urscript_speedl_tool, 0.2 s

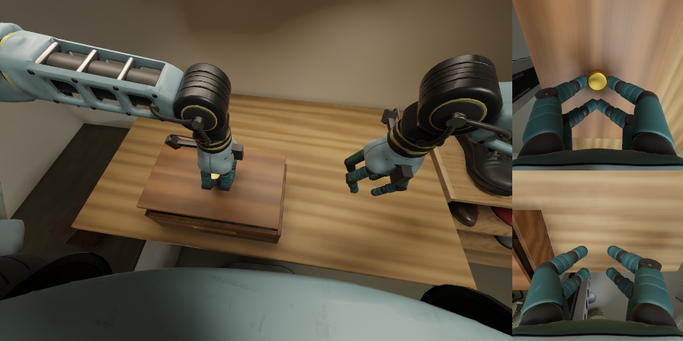R 230 378 190, 0 100 0, 99 0 -15, 26, tips 19 -21 131, 19 21 131, -19 21 131, -19 -21 131. L -76 403 218, -3 100 2, 15 -2 99, 20, tips 18 17 129, 19 -19 130, -19 -6 126, -19 4 125. Base. Camera 1353, 0 87 50, 100 0 0

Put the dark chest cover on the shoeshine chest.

speedl(in_tool([0.000, 0.000, 0.000, 0.00, 0.00, 0.00]), a=5) # right
rq_move(196) # right
set_thumb([0.000, 0.000, 0.000]) # right
set_index([0.000, 0.000, 0.000]) # right
set_middle([0.000, 0.000, 0.000]) # right
set_ring([0.000, 0.000, 0.000]) # right
speedl(in_tool([-0.020, -0.012, 0.037, -0.02, 0.01, 0.00]), a=5) # left
rq_move(243) # left
set_thumb([0.000, 0.000, 0.000]) # left
set_index([0.000, 0.000, 0.000]) # left
set_middle([0.000, 0.000, 0.000]) # left
set_ring([0.000, 0.000, 0.000]) # left
set_base([0.000, 0.000, 0.00])
